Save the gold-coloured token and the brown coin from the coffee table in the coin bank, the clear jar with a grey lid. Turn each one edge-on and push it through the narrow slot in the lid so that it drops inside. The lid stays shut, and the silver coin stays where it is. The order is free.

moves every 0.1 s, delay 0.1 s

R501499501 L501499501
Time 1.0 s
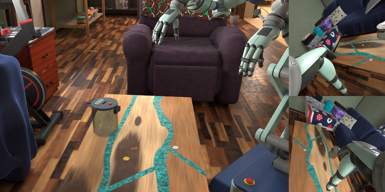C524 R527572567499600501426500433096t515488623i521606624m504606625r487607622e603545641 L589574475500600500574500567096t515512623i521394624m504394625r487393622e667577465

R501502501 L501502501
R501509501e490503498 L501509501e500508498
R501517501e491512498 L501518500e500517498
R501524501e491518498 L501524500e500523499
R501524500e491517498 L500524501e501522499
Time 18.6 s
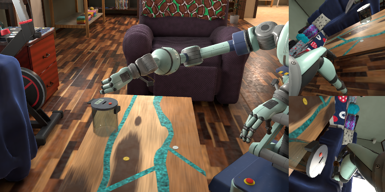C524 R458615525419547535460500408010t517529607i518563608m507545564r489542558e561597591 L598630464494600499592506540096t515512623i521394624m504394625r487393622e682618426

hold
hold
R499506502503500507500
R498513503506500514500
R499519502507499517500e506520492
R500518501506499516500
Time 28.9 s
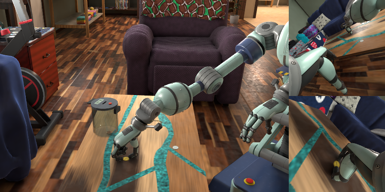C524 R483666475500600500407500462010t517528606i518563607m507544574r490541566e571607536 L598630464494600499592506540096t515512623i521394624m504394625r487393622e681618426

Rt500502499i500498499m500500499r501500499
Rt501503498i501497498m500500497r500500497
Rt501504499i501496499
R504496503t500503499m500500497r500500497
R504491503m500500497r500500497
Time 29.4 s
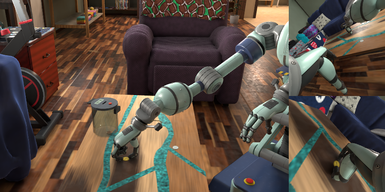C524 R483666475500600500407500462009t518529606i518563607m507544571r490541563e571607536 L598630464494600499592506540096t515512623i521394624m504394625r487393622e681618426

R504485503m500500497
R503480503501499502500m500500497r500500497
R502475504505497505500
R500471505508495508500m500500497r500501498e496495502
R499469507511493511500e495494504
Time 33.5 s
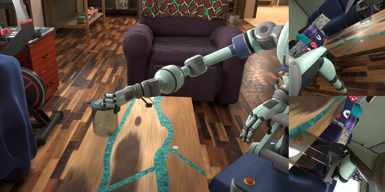C524 R457627525409518539461500408009t518529607i518563608m507544565r490542558e566609590 L598630464494600499592506540096t515512623i521394624m504394625r487393622e681618426

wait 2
Rt499501499i500497499
Rt499500500i500499500
Rt500499500i500501500
hold
Rt500498500i500502500
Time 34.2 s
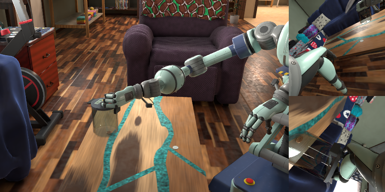C524 R458627525409518538461500408010t517529607i518563608m507544565r490542558e566609590 L598630464494600499592506540096t515512623i521394624m504394625r487393622e681618426

Rt500496500i500505500m500500504r500499503
Rt499493500i499508499m500500506r500499505
Rt499495500m500500506r500499506
Rm499500505r500500505
Rm499500504r500500503
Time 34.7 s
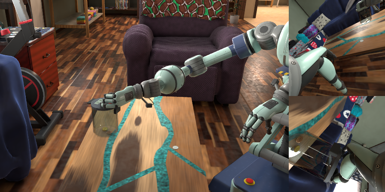C524 R458627525409518538461500408020t517522607i517571608m507544570r490540563e566609590 L598630464494600499592506540096t515512623i521394624m504394625r487393622e681618426

R501496501
R501491501
R501485501e495494495
R502482501e494492495
R504476500e495492497
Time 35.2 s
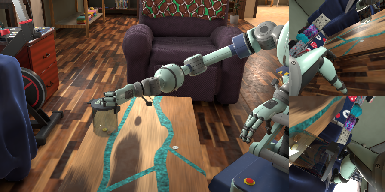C524 R458624525409518538461500408021t517522607i517572607m506544574r490540566e566608591 L598630464494600499592506540096t515512623i521394624m504394625r487393622e681618426

R507471498e495491497
R512466496e494490498
R516462494
R519466493
R518471494
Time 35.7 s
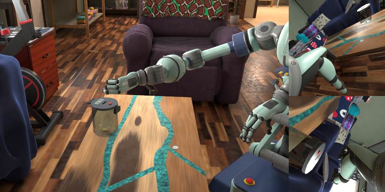C524 R462609523409518538461500408021t517522607i517572607m506544574r490540566e563601594 L598631464494600499592506540096t515512623i521394624m504394625r487393622e681619426

R516480495
R512485496
R508490498
hold
hold
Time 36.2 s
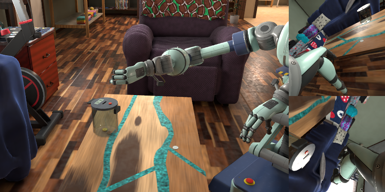C524 R469599520409518538461500408021t517522607i517572607m506544574r490540566e563599595 L598630464494600499592506540096t515512623i521394624m504394625r487393622e681618426

hold
R501499500
hold
R501499500
hold
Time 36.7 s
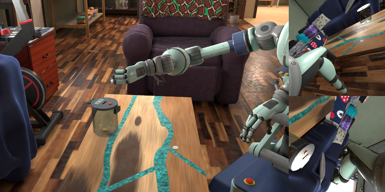C524 R469599520409518538461500408021t517522607i517572607m506544574r490540566e563599595 L598630464494600499592506540096t515512623i521394624m504394625r487393622e681619426

hold
hold
hold
hold
hold
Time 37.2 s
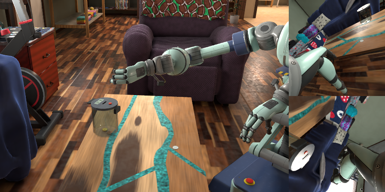C524 R469599520409518538461500408021t517522607i517572607m506544574r490540566e563599595 L598630464494600499592506540096t515512623i521394624m504394625r487393622e681619426

hold
hold
hold
hold
hold
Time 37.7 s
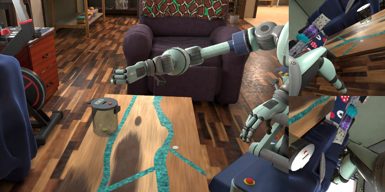C524 R469599520409518538461500408021t517522607i517572607m506544574r490540566e563599595 L598630464494600499592506540096t515512623i521394624m504394625r487393622e681619426

done
